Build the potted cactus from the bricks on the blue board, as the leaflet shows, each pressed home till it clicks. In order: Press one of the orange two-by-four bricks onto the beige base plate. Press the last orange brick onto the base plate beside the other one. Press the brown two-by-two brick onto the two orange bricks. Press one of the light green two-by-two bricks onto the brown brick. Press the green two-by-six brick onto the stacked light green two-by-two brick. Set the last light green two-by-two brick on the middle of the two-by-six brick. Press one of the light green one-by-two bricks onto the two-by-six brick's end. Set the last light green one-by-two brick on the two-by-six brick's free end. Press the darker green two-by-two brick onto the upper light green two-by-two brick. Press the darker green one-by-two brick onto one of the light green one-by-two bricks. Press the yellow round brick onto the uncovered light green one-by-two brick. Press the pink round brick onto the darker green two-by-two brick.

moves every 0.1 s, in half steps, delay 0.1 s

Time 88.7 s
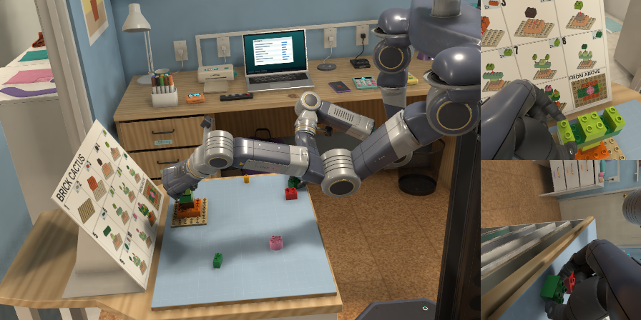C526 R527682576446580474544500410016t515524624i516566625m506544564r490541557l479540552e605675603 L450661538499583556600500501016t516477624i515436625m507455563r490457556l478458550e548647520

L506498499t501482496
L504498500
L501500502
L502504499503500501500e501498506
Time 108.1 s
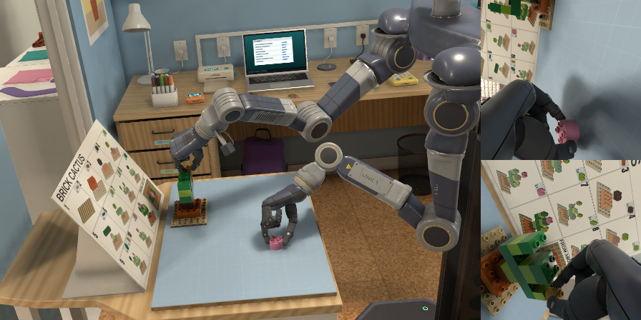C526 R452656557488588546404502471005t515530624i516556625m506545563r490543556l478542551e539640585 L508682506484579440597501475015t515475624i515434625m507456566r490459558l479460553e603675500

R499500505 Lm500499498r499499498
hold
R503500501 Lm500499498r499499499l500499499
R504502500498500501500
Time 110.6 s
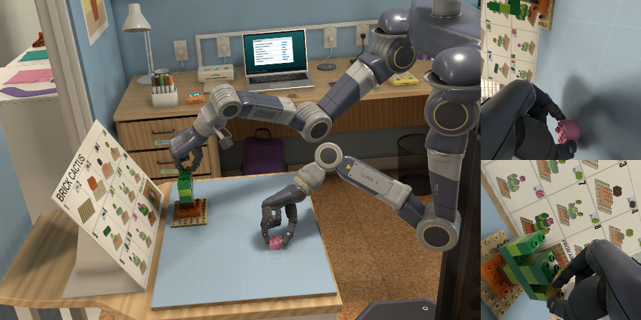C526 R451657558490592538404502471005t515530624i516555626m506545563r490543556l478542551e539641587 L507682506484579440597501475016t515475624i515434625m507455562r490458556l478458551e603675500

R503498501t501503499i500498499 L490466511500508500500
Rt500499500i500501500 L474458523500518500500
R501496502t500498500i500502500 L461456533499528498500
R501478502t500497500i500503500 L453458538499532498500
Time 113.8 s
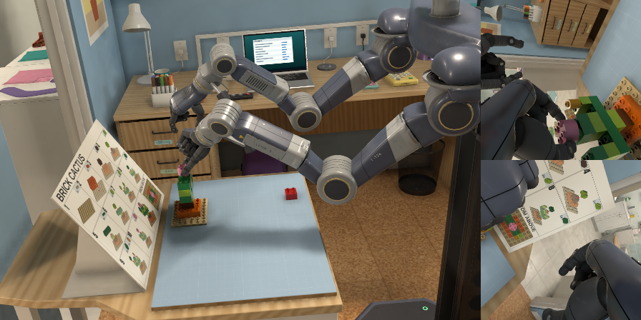C526 R450639588490592538404502471032t515514625i515580626m506543574r490540566l479539559e536638600 L452651549438579494507498400016t515475624i515434625m507455562r490458556l478458551e546647513

hold
L503500498
L507500496
L505500497
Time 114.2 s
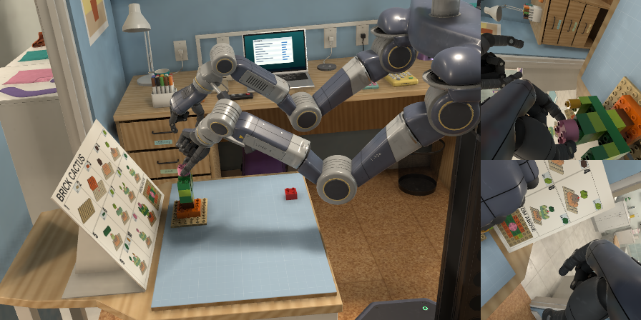C526 R450639588490592538404502471032t515514625i515580626m506543574r490540566l479539559e536638600 L452651549438578494507498400016t515475624i515434625m507455562r490458556l478458551e546647513

L502500499
L500500500
hold
R502500499
hold
Lt502485496i503516495m500500501
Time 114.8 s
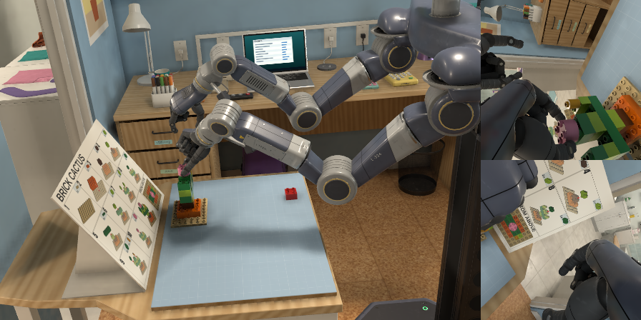C526 R450639588490592538404502471032t515514625i515580626m506543574r490540566l479539559e536638600 L452651549438579494507498400016t515475624i515434625m507455562r490458556l478458551e546647513

L498500501t503474492i505526490m500500502r500500501l501501501
Lt504466487i506534485m500500501
L503500501t504465487r500499500
L507502500i503533484l500499499
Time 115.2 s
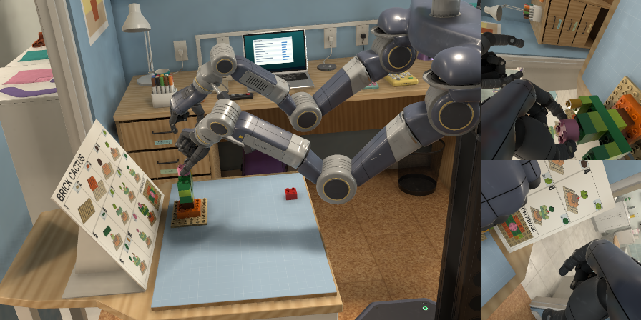C526 R450639588490592538404502471032t515514625i515580626m506543574r490540566l479539559e536638600 L451651549438579494507498400015t515475624i517435625m507455564r490458557l478459552e546647513

L504502500m500500499
L502504499
L502506499
L502510499
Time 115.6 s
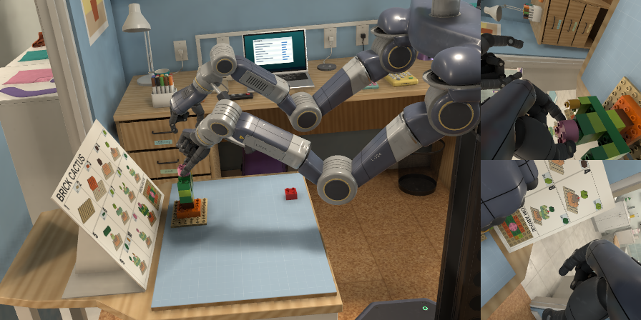C526 R451639588490592538404502471032t515514625i515580626m506543574r490540566l479539559e536638600 L452652549438578494507498400015t514475624i515435625m507455563r490457556l478458551e547647513

L502516499
L502522499
L502526499
L502526499
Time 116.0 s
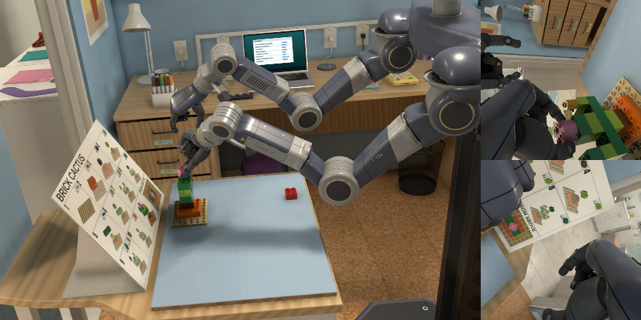C526 R451639588490592538404502471032t515514625i515580626m506543574r490540566l479539559e536638600 L452653549437578495507499400015t514475624i515435625m507455563r490457556l478458551e547648513

L501528497
L501524497
L502514499
L502502499
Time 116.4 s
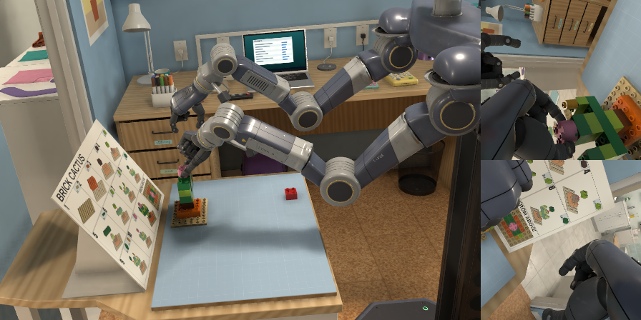C526 R451639588490592538404502471032t515514625i515580626m506543574r490540566l479539559e536638600 L452653549437577495507499400015t513475624i515435625m507455563r490457556l478458551e548648513

L502502499
hold
Ri500499500 Lt504464486i506532486
hold
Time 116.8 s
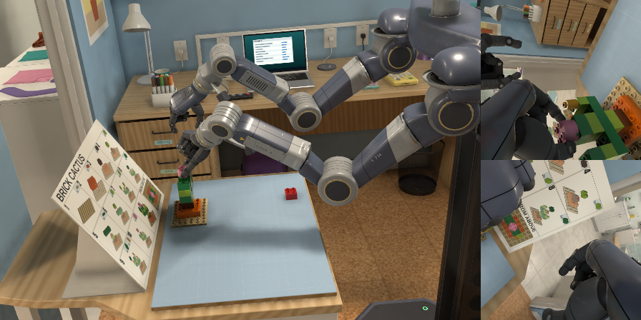C526 R450639588490592538404502471032t515514625i515580626m506543574r490540566l479539559e535638600 L452652549438578495507499400015t514475624i515435625m507455563r490457556l478458551e547648513

L502502499t502472491i504525491
Lt501490498i502509498
L503498501t500501500i500499500
Lt500502500i500498500
L502496499t500503500i500497500
L503480498t500504500i500497500
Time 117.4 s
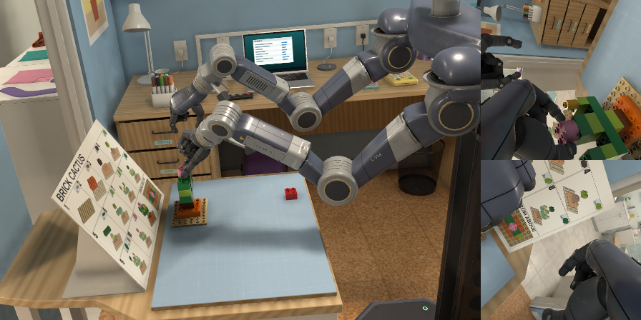C526 R450639588490592538404502471032t515514625i515579626m506543574r490540566l479539559e536638600 L452652549438579494507498400018t514478625i515433625m507455563r490457556l478458551e547647513

L505460497t500511499i500488500m500501505r500502503l501502502
L516448481t501517499i500480500m500501506r500501503l500501503
L535446461t501515500i500482500m500500506r500502507l501502506e497498495
L549454442m500500506r500500504l500501503
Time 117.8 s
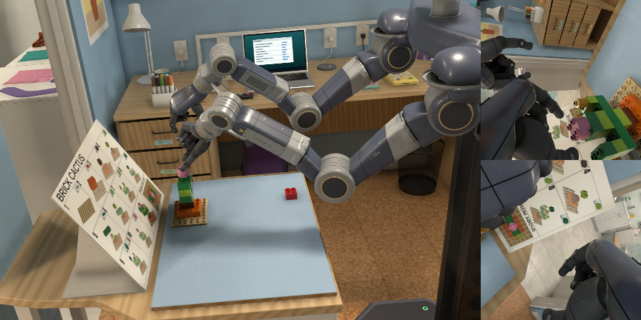C526 R450639588490592538404502471032t515514625i515579626m506543574r490540566l479539559e536638600 L453645548438578494507498400034t514487624i515422625m507456566r490458558l478459553e545646512

L557464431t500503500m500500505
L557474431m500501504r500500502l501501503
L550484440
L535498458m500500501r500500502
